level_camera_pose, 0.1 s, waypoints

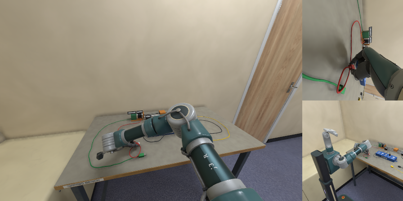R -102 497 470, 61 77 20, -32 0 95, 1, tips 4 35 122, 17 57 126, 7 45 63, -10 43 56, -22 42 51. Base. Head -17 23. Camera 522, 0 39 92, 100 0 0
R474624367561577520468500595001t500500500i500500500m500500500r500500500l500500500 B500500500 E500500

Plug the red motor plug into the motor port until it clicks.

R474626368561577520468500595000t515533485i505464480r500499500 B500499500 E500499
